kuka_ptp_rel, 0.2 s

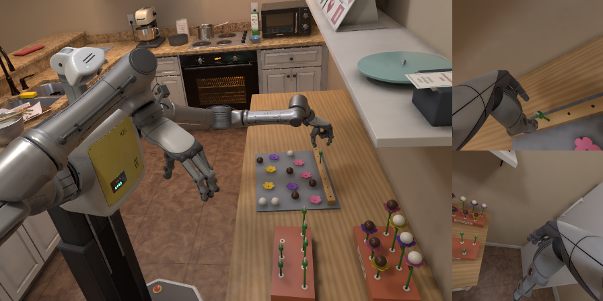R joints 111 76 -64 120 -88 103 -95, 464 -198 1348, 0 0 -100, 95 -32 0, 104, tips 9 -10 133, 25 112 135, 7 113 135, -11 113 131. L joints 29 54 -14 71 39 -63 30, 695 650 940, 0 0 -100, -90 -44 0, 28, tips 14 -20 134, 16 -81 136, 7 -47 80, -11 -43 71. Torso joints 799. Base. Camera 754 -713 1776, -31 79 -53, 95 30 -11

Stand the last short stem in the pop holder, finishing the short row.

L: PTP_REL {A1 -0.69, A2 -0.58, A3 -0.10, A4 -0.12, A5 -0.61, A6 0.84, A7 0.27}
L: GRIP(22.4)
L: SET_thumb({thumb_x 0.8, thumb_y -4.3, thumb_z 0.0})
L: SET_index({index_x 0.3, index_y 5.3, index_z 0.1})
